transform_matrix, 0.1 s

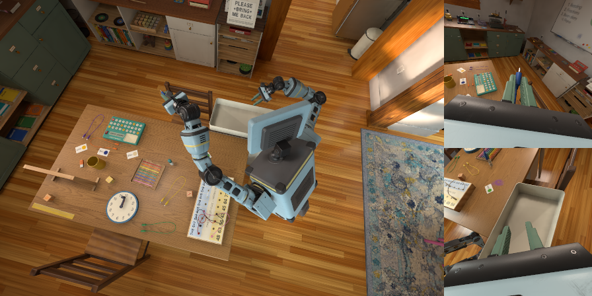R 485 -311 278, 36 61 -71, 86 -51 0, 32. L 743 197 641, 94 -8 -34, -8 -100 1, 12. Base. Camera 189 460 1417, 20 -28 -94, -76 -65 4
right matrix: 0.357 0.862 0.361 0.485 0.609 -0.507 0.609 -0.311 0.708 0.003 -0.706 0.278; gripper: 0.032
left matrix: 0.343 -0.078 0.936 0.743 -0.021 -0.997 -0.075 0.197 0.939 0.006 -0.344 0.641; gripper: 0.012
base: 0.000 0.000 0.000

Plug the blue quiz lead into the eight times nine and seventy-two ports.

right matrix: 0.357 0.862 0.361 0.486 0.609 -0.508 0.609 -0.311 0.708 0.003 -0.706 0.278
left matrix: 0.355 -0.100 0.930 0.736 -0.028 -0.995 -0.096 0.193 0.934 0.008 -0.356 0.640; gripper: 0.000
